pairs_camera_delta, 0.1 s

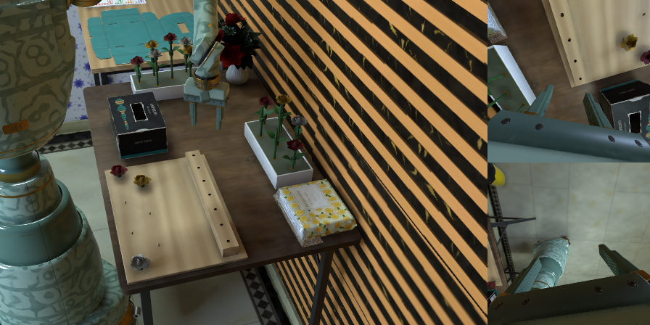R -660 108 1041, -4 78 62, -83 32 -45, 110. L -100 -109 1541, -4 78 63, -97 -18 15, 58. Base. Camera 1040, 4 -78 -62

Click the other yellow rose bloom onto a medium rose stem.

R: position x=+0 y=+0 z=+0 | L: position x=-45 y=+27 z=-8 rotation rx=-0.4 ry=+4.8 rz=+4.4 | base forward=+0 left=+0 turn_left=+0.0
